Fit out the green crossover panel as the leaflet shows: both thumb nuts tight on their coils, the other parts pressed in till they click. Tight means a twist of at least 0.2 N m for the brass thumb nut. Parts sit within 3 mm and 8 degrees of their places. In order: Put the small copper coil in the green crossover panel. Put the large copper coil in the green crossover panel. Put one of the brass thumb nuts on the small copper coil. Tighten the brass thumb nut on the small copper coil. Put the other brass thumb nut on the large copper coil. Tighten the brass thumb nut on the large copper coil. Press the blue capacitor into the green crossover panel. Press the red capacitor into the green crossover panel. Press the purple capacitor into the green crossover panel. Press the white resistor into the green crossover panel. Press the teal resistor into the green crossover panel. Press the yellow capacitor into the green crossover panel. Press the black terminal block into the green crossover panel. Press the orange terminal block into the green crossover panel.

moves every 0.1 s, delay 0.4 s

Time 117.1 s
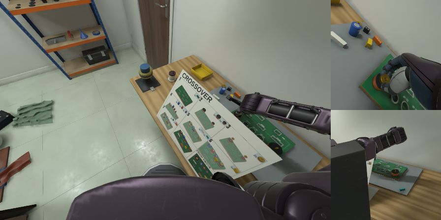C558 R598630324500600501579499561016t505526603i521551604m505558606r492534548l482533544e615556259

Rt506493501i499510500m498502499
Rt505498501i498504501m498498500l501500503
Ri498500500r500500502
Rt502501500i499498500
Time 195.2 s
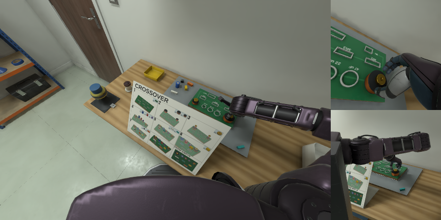C558 R591632323500600500585500553043t513512604i520567605m505567605r492534555l482533550e613558265

hold
hold
B500500501
B503503511
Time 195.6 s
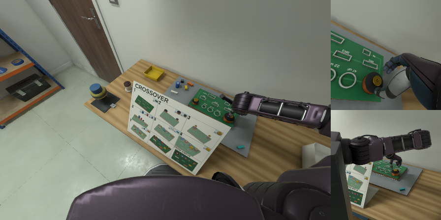C558 R592629323500600500585500553044t513511604i520567605m505568605r492534555l482533550e613556265

B507508528
B511514546
B513517557
B513517559
B511514551
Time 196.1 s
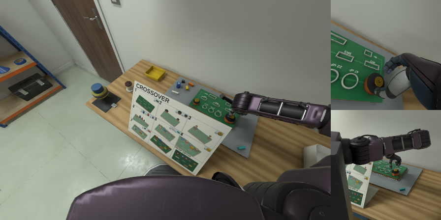C557 R591629324500600500585500553044t513511604i520567605m505568605r492534555l482533550e612556267

B508510535
hold
hold
hold
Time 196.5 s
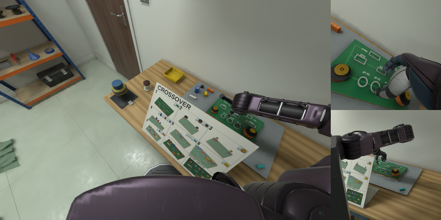C558 R592629323501600500585500553044t513511604i520567605m505567605r492534555l482533550e613556265

hold
hold
hold
R499497500
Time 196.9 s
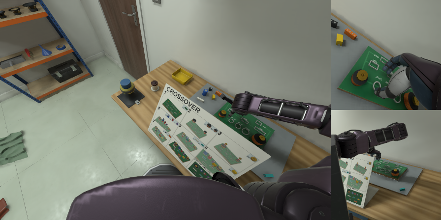C558 R592629323500600500585500553044t513511604i520567605m505567605r492534555l482533550e613556265

R500491499e500491499
R500482499e500482499
R499474500e500474500
R498470500e501473498
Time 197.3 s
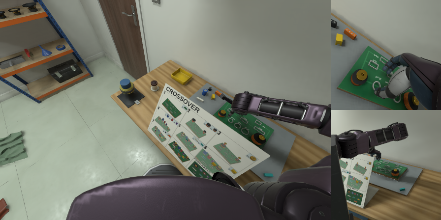C558 R592629323500600500585500553044t513511604i520567605m505567605r492534555l482533550e613556265

R499468500e501473498
R499472499e501475498
R500477499e500478498
R499478499e500478499
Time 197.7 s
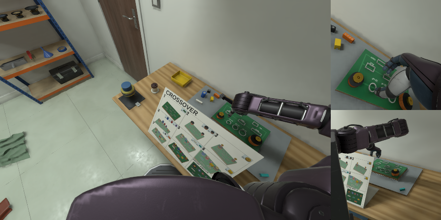C558 R592629323500600500585500553044t513511604i520567605m505567605r492534555l482533550e613556265

R499479500e499476500
R499485500e499480502
hold
hold
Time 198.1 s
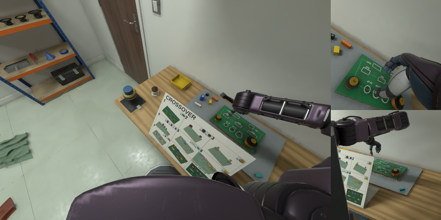C558 R592628323500600500585500553044t513511604i520567605m505567605r492534555l482533550e613556265

hold
hold
hold
R495502507500497500500
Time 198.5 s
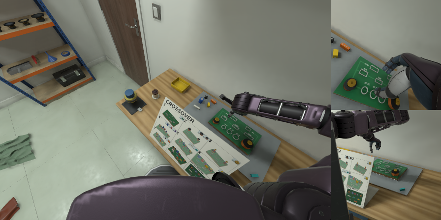C558 R592630323500600500585500553044t513511604i520567605m505567605r492534555l482533550e613557265

R492506515500494500500
R487507526500489500500
R484507534500486500500
R481506541500483500500
R479506544500482500500e482501530
